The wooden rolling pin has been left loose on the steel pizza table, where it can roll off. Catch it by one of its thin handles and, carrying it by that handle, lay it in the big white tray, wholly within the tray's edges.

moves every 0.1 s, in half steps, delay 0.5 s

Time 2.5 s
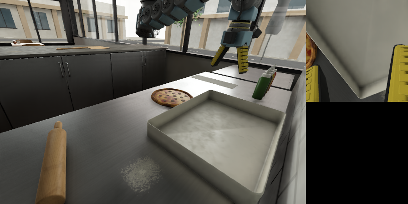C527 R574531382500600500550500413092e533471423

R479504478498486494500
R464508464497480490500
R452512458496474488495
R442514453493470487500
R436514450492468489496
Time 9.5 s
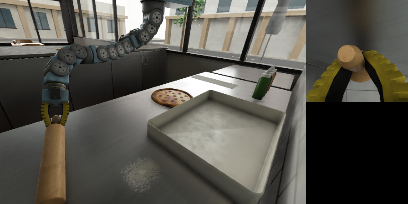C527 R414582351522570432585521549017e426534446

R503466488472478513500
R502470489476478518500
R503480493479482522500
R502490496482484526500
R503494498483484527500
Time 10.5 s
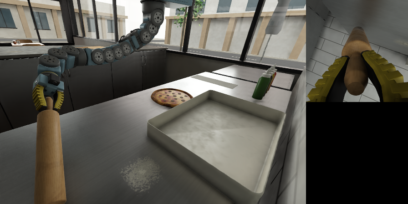C527 R417563346541541418556559558014e419538449

R502490496484482529500
R499486496484482526500
R499474498479486522500
R500460500473488517500
R500450503467492506500
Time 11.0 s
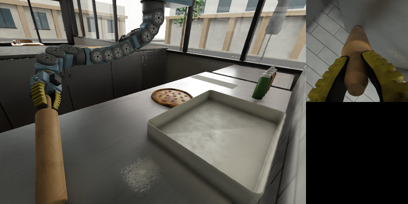C527 R417561345543540419528579554014e419537447

R495438504464496499500
R495438504462498495500
R500442503464500494500
R498456501472500496500
R500472503479500495500
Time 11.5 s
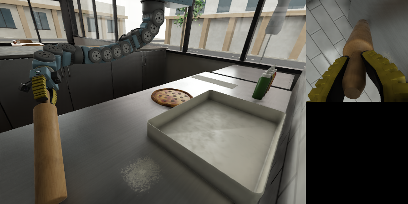C527 R418555345546533418503592539015e417535447

R500484500
hold
R500494497493500497500
R502496499492500496500
hold
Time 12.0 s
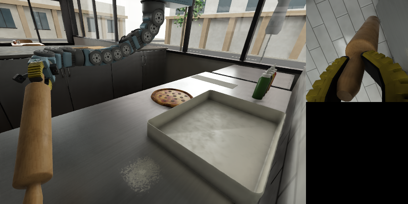C527 R416541346548509413504599513017e416539450

hold
hold
R500496500493500497500
hold
hold
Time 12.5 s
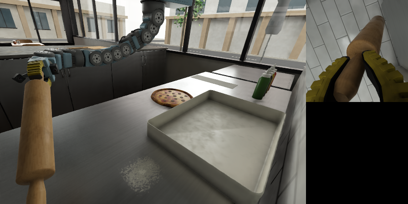C527 R416540346548506412505599510016e416540451

hold
R521496502496494498500
R546496506496488498500
R574496510495482496500
R591498516495476496500
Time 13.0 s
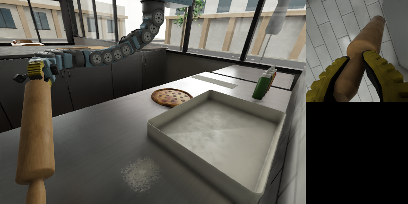C527 R416540346547505412505599509016e416540451

R602496518495472496500
R606496517493472497500
R606498517495474496500
R609498517495472496500
R609494517495470496500
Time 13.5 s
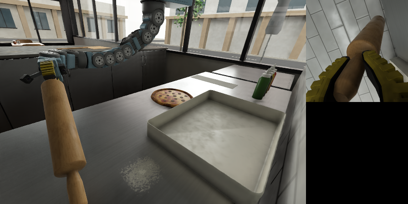C527 R428540348557506418504599510016e420542450

R606496517495472496500
R606498520495472496500
R607496519496472495500
R606496517496472495500
R607498519498472497500
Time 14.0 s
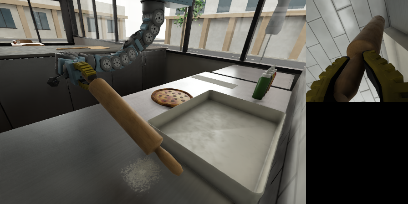C527 R457539353576506436501600510016e430547446

R607498519498474497500
R607496519496474495500
R606496520496472495500
R606496520499472496500
R605496518499474496500
